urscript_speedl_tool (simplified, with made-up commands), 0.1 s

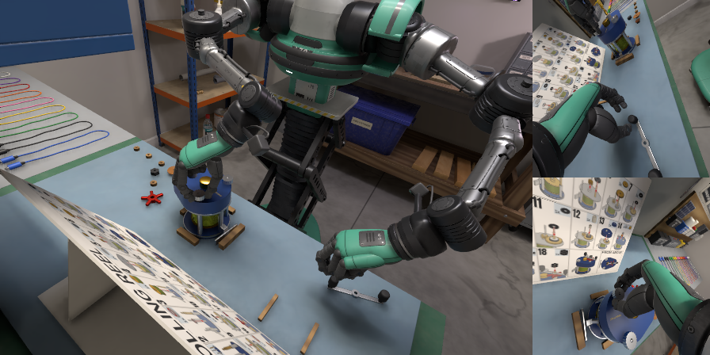R -92 375 418, -3 100 0, -98 -3 -20, 18, tips 14 30 125, 24 61 125, 7 63 126, -10 41 57, -22 41 51. L 202 443 309, -3 100 1, 97 3 -24, 31, tips 15 -24 124, 24 -70 126, 6 -70 125, -10 -40 66, -22 -39 59. Base. Camera 525, 8 60 79, 99 -12 0

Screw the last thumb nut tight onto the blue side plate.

right: speedl(in_tool([0.000, 0.000, 0.000, 0.00, 0.00, 0.00]), a=5)
right: rq_move(203)
right: set_thumb([-0.001, -0.010, 0.002])
right: set_index([-0.003, 0.010, 0.002])
right: set_middle([0.001, 0.010, 0.003])
right: set_ring([0.000, 0.000, 0.000])
right: set_little([0.000, 0.000, 0.000])
left: speedl(in_tool([0.000, 0.000, 0.000, 0.00, 0.00, 0.00]), a=5)
left: rq_move(173)
left: set_thumb([0.000, 0.000, 0.000])
left: set_index([0.000, 0.000, 0.000])
left: set_middle([0.000, 0.000, 0.000])
left: set_ring([0.000, 0.000, 0.000])
left: set_little([0.000, 0.000, 0.000])
set_base([0.000, 0.000, 0.00])
